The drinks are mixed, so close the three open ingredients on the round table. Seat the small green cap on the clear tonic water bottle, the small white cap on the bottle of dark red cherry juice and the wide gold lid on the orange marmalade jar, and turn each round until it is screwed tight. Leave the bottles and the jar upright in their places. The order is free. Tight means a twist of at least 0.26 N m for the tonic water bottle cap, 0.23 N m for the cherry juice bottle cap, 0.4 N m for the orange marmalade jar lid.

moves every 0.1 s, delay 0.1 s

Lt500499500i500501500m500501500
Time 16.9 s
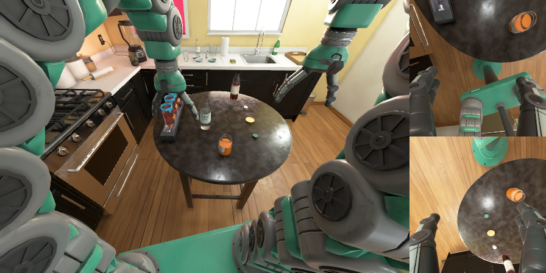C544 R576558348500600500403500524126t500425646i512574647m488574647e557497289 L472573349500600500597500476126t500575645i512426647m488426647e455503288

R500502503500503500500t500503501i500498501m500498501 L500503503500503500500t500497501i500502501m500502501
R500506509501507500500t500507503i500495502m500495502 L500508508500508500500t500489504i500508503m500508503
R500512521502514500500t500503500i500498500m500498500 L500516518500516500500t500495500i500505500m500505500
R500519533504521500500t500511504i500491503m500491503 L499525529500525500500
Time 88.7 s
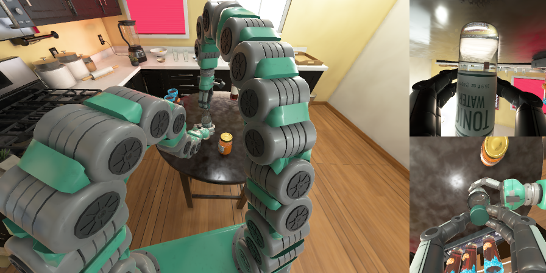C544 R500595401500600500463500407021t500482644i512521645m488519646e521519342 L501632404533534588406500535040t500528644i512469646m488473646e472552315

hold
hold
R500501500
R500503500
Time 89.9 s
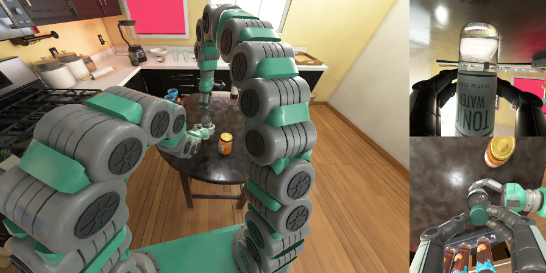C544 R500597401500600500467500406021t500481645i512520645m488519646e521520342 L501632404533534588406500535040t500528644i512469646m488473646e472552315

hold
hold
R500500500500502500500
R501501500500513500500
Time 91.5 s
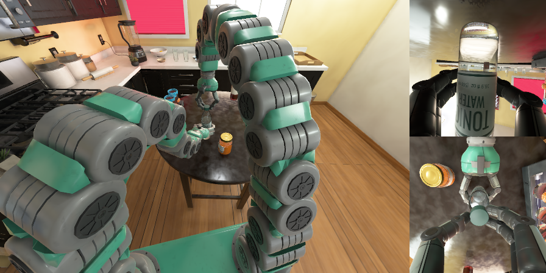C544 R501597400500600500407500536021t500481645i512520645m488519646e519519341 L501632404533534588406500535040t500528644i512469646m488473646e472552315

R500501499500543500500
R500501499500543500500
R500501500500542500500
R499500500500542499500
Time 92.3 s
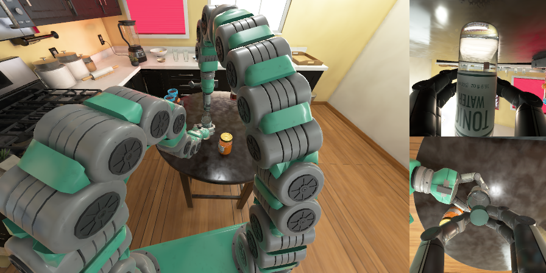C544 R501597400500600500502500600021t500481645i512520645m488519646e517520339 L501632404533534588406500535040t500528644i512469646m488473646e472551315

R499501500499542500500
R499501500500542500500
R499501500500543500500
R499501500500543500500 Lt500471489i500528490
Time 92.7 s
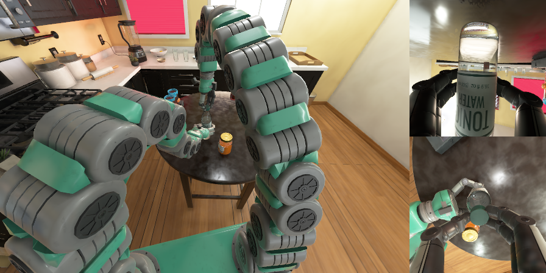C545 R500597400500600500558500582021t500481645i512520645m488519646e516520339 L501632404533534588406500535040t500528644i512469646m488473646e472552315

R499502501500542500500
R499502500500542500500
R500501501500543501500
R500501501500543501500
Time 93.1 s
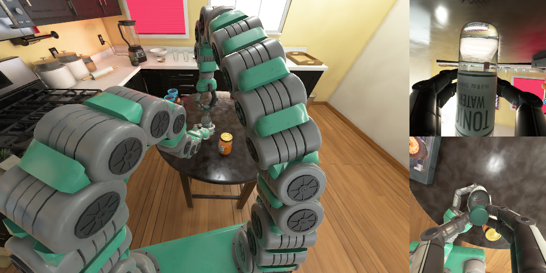C544 R500598400500600500594500534021t500481645i512520645m488518646e515521339 L501632404533534588406500535040t500528644i512470646m488473646e472552315

R500502501500542500500
R500502500499540500500
R499501500499535500500
R500502500500528500500
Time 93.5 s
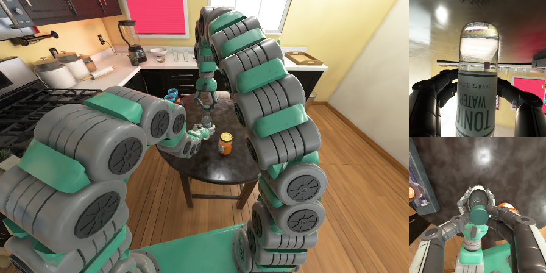C544 R500598400500600500597500477021t500481645i512520645m488519646e515521340 L501632404533534588406500535040t500528644i512470645m488473646e472552315

R500502500500522500500
R501502500500515500500
R501502500500508500500
hold
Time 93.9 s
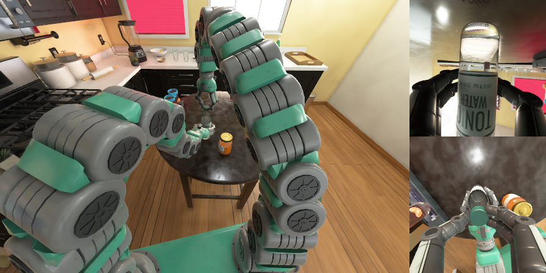C544 R500598401500600500588500452021t500481645i512519645m488519646e515522340 L501632404534534588407500536040t500528644i512470645m488473646e472551315

hold
Rt500526488i500480492m500479492
Rt500510496i500492497m500492497
Rt500499500i500501500m500500501
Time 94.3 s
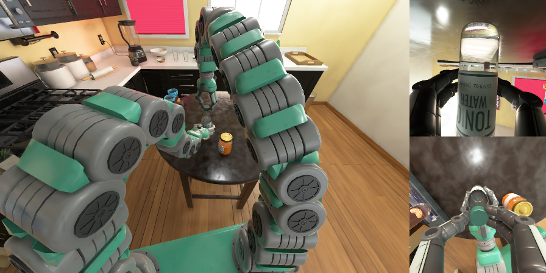C544 R500598401500600501588501452022t500480645i512519645m488519646e515522339 L501632404534534588407500536040t500528644i512470645m488473646e471551315

Rt500499500m500501500
Rt500499500i500502500m500502500
Rt500499500i500503501m500502500
Rt500495500i500506501m500505500
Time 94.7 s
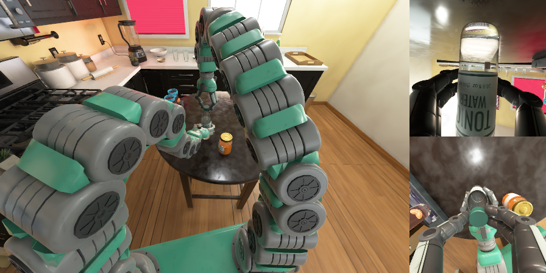C544 R500598401500600500587500451027t500477645i512520645m488522646e515522340 L501632404533534588406500535039t500528644i512470645m488473646e472551315

Rt500494500i500509501m500505500
Rt500495500i500506501
Ri500503501
hold
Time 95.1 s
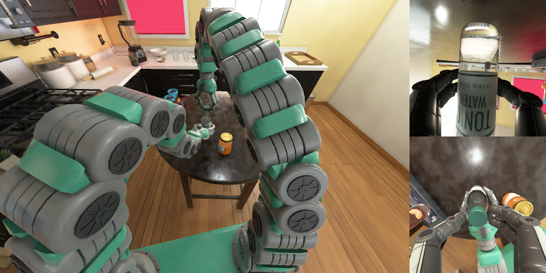C544 R500598401500600500587500451038t500471645i512528646m488526646e515522339 L501632404533534588406500535039t500528644i512470645m488473646e472552315

Rm500501500
hold
hold
R500495500 L500497500
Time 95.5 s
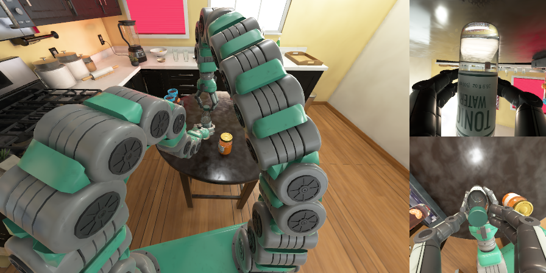C544 R500598401500600500587500451040t500471645i512528647m488527646e515522339 L501632404533534588406500535039t500528644i512470645m488473646e472552315

R500489500t500499500i500501500m500502500 L500494500
R500482500 L500490503
R500479500t500499500i500502500 L500488508
R500481501t500499500 L499488518500499500500
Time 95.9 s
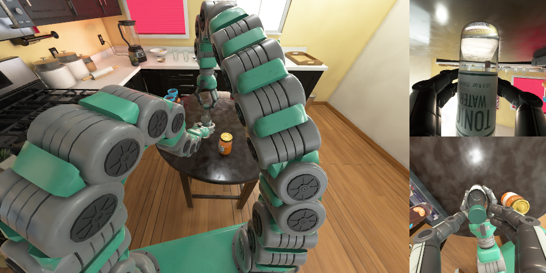C544 R500593400500600500587500451041t500470645i512528647m488529646e516521339 L501630405533534588406500535039t500528644i512470645m488473646e472550314

R500487500 L498490527500498500500
R500493499 L497495535500498500500
L497498538500498500500
L498506532499498500500e498511524
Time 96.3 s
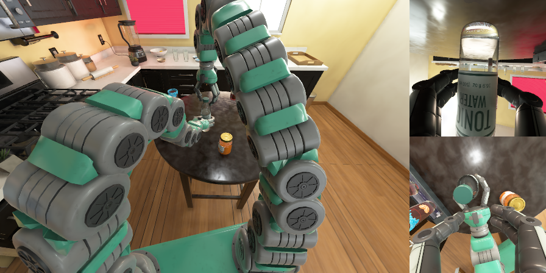C544 R500588400500600500587500451043t500470645i512530647m488529646e517519340 L500627417531534589406500533039t500528644i512470645m488473646e471550319

L499509523500498500500e500512520
L499510512
L499509504
L499508501
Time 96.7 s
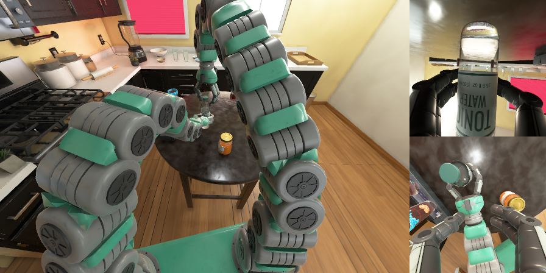C545 R500588400500600500587500451043t500470645i512530647m488529646e517519340 L499630425529534589405500531039t500528644i512470645m488474646e471554327

L500506500
hold
L500501499t500476492i500520494m500520493
Lt500492498i500507498m500507498
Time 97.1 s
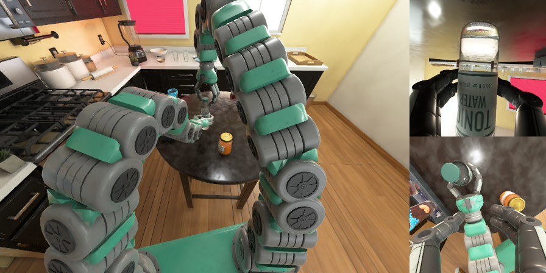C544 R500588400500600500587500451043t500470645i512530647m488529646e517519340 L499632425529534590405500531039t500528644i512470645m488473646e472556329

L500501500t500501500i500499500m500499500
Lt500501500
Lt500501500i500499500m500499500
Lt500501500i500499500m500499500
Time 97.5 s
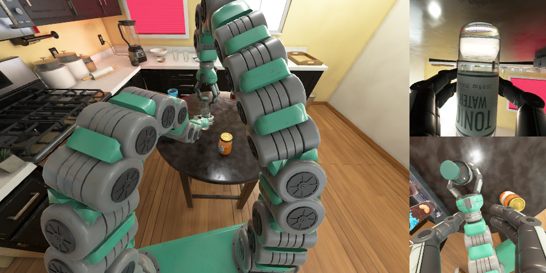C544 R500588400500600500587500451043t500470645i512530647m488529646e517519340 L499633425529534589405500531046t500532645i512467646m488470646e472556329

Lt500504500i500496500m500494500
Lt500511500i500488500m500487500
Lt500518500i500481500m500482500
Lt500513500i500488500m500487500
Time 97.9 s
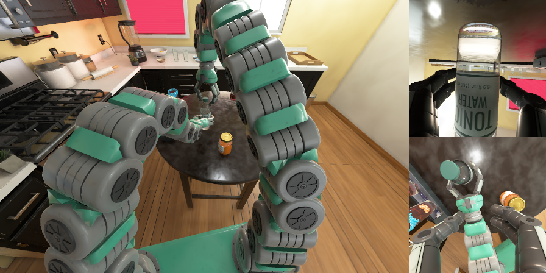C544 R500588400500600500587500451043t500470645i512530647m488529646e517519340 L499633425529534589405500531062t500540645i512460646m488462646e472556329

Lt500506500i500496500m500494500
hold
hold
hold
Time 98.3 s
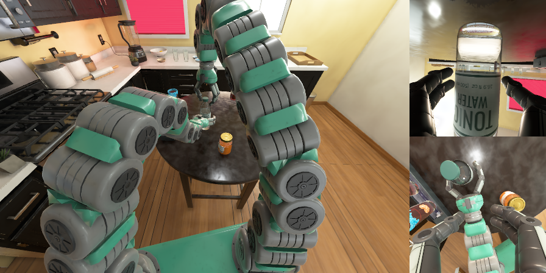C544 R500588400500600500587500451043t500470645i512530647m488529646e517519340 L499633425529534589405500531080t500549645i512451646m488453646e472556329

R502498496 L498499495m500499500
R504496489 L496497489t500501500i500499500m500498500
R507491479 L493494479
R509488471 L491491471t500502500m500498500
R511487466 L490484466t500502500i500498500m500498500
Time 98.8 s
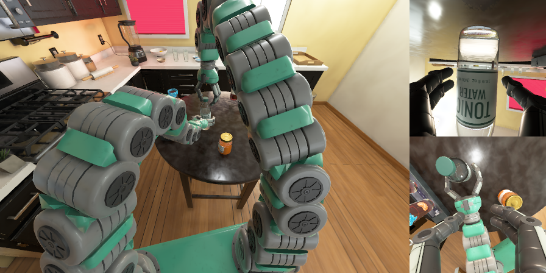C545 R501586396500600501587501451043t500470645i512530647m488529646e517516335 L498632421529534589405500531081t500550645i512451646m488451646e471554325

R510487467 L489477466
R508491474 L489470468e485473464
R505493484 L491462473t500501500m500499500e484469463
R503496492 L493461478e486471464
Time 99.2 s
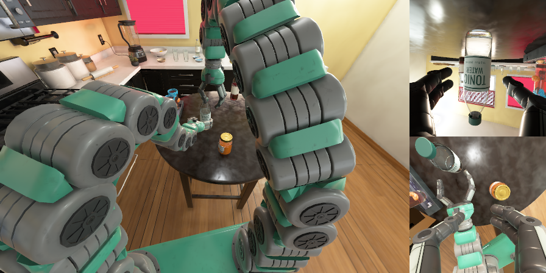C545 R505582384499600501587501451043t500470645i512530647m488529646e518511321 L493623407529534589405500531084t500551645i512450646m488450646e467545312

L495463483e488474468
R500501500 L496472489
L498481494
L499492497
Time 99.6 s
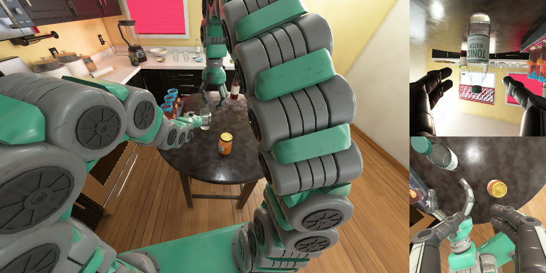C544 R506580382500600501587501451043t500470645i512530647m488529646e518510320 L491609399529534590405500531085t500552645i512450646m488449646e462535299

hold
hold
hold
hold
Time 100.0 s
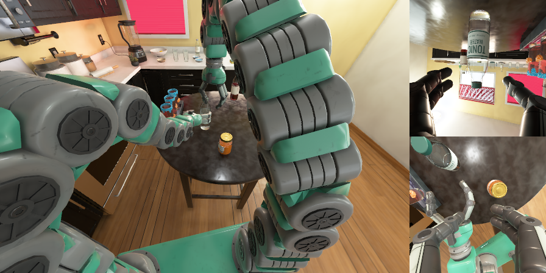C544 R506581382500600500587500451043t500470645i512530647m488529646e518510320 L491607398529534589405500531085t500552645i512450646m488449646e461534297

hold
hold
hold
hold
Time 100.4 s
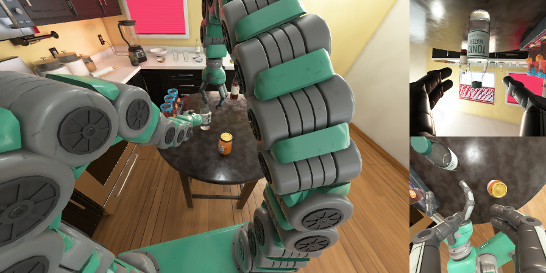C544 R506581382500600500587500451043t500470645i512530647m488529646e518510320 L491607398529534589405500531085t500552645i512450646m488449646e461534297

hold
hold
hold
hold
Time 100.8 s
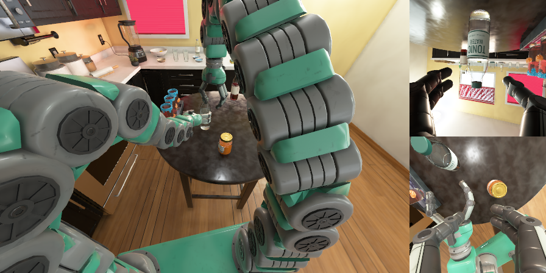C544 R506581382500600500587500451043t500470645i512530647m488529646e518510320 L491607398529534589405500531085t500552645i512450646m488449646e461534297

done
